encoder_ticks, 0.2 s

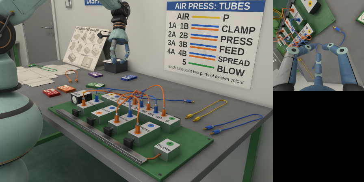R joints 4 42 76 -13 80 -8, 490 -88 161, -41 -20 -89, 89 12 -43, 25, tips 0 -21 146, 18 10 146, -18 10 146. Torso joints 292. Base. Camera -382 -778 406, 78 52 -34, 55 -83 0
2089,2523,2907,1900,2958,1954,25,0,-21,146,18,10,146,-18,10,146,292,0,0,2048

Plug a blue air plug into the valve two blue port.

2040,2637,2761,1899,3086,1929,26,0,-21,147,18,10,146,-18,11,146,292,0,0,2048
